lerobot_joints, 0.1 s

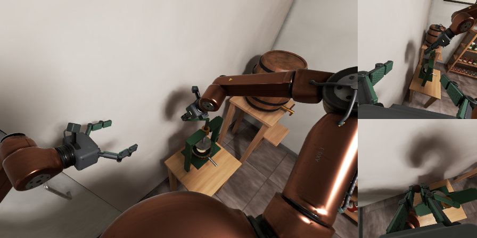R joints -46 146 43 106 -67 32 24, 567 -205 1244, 49 19 -85, 36 -93 0, 21. L joints 41 64 -6 133 -95 66 8, 440 88 1374, 53 -71 -47, -83 -55 -11, 138. Torso joints 566. Camera 60 -22 1863, 62 -17 -77, -27 -96 0
{"right_j1.pos": -46.5, "right_j2.pos": 146.5, "right_j3.pos": 42.6, "right_j4.pos": 106.0, "right_j5.pos": -66.9, "right_j6.pos": 32.2, "right_j7.pos": 23.9, "right_grip.pos": 16, "left_j1.pos": 41.0, "left_j2.pos": 63.9, "left_j3.pos": -6.3, "left_j4.pos": 133.4, "left_j5.pos": -94.7, "left_j6.pos": 65.7, "left_j7.pos": 7.8, "left_grip.pos": 100, "t1.pos": 566.3}

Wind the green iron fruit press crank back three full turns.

{"right_j1.pos": -41.3, "right_j2.pos": 142.0, "right_j3.pos": 43.2, "right_j4.pos": 115.9, "right_j5.pos": -71.4, "right_j6.pos": 37.4, "right_j7.pos": 31.4, "right_grip.pos": 11, "left_j1.pos": 40.5, "left_j2.pos": 64.2, "left_j3.pos": -5.7, "left_j4.pos": 133.6, "left_j5.pos": -94.4, "left_j6.pos": 65.6, "left_j7.pos": 7.7, "left_grip.pos": 100, "t1.pos": 565.9}
